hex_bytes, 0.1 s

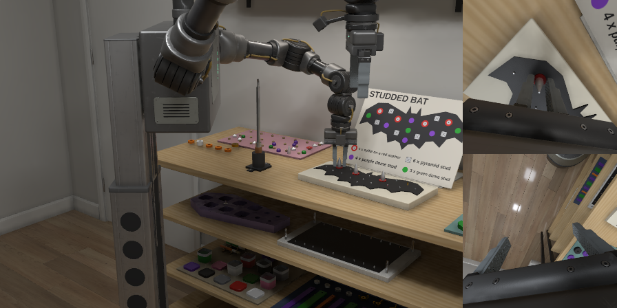R 266 229 1217, 0 100 0, 6 0 100, 110. L 368 633 1936, 0 100 0, 99 0 -16, 21. Base. Camera 679, -1 29 96, 100 2 0

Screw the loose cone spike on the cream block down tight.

8008008008008008000008008008007FC80157CCED800800800
